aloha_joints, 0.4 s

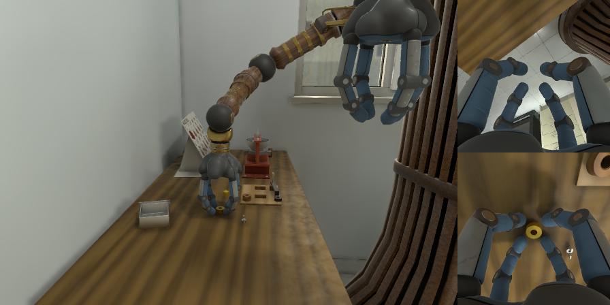R joints 19 61 -104 78 63 -71 -59, 650 9 24, 0 0 -100, -57 82 0, 43, tips 0 -32 179, 31 0 178, 0 31 179, -31 0 179. L joints -88 -63 98 140 77 -115 133, 413 418 367, 0 0 -100, 0 -100 0, 36, tips 0 28 179, 27 0 179, 0 -27 179, -27 0 179. Torso joints 523. Base. Camera 703 892 420, -9 -97 -24, -100 9 0
[-1.529, -1.091, 1.705, 2.444, 1.341, -2.014, 2.316, 0.18, 0.000, 0.028, 0.179, 0.027, 0.000, 0.179, 0.000, -0.027, 0.179, -0.027, 0.000, 0.179, 0.337, 1.063, -1.823, 1.354, 1.096, -1.246, -1.021, 0.22, 0.000, -0.032, 0.179, 0.031, 0.000, 0.178, 0.000, 0.031, 0.179, -0.031, 0.000, 0.179, 0.523, 0.000, 0.000, 0.000]

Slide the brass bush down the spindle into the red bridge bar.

[-1.528, -1.091, 1.705, 2.444, 1.340, -2.014, 2.316, 0.18, 0.000, 0.027, 0.179, 0.027, 0.000, 0.179, 0.000, -0.027, 0.179, -0.027, 0.000, 0.179, 0.339, 1.063, -1.824, 1.356, 1.095, -1.245, -1.019, 0.11, 0.000, -0.019, 0.179, 0.021, 0.000, 0.178, 0.000, 0.019, 0.179, -0.020, 0.000, 0.179, 0.523, 0.000, 0.000, 0.000]
